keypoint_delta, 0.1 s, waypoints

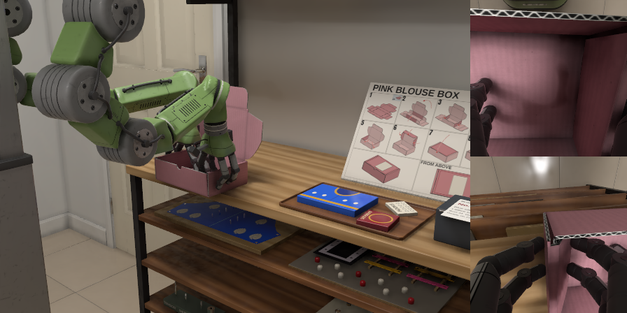R -46 453 1337, 5 98 20, -72 -10 69, 27, tips 18 -10 145, 18 33 146, -18 29 146, -18 -10 145. L -152 469 1483, -3 100 3, -72 -4 69, 126, tips 18 74 147, 18 -73 147, -18 -74 147, -18 73 146. Base. Camera 1266, 0 28 96, 100 1 0

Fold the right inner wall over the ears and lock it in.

R504501498477497523507499493t500508497i500492499m500487497r500513495 L500516495492489502478509517t501498501i500517505m500525507r500498501 B500501500
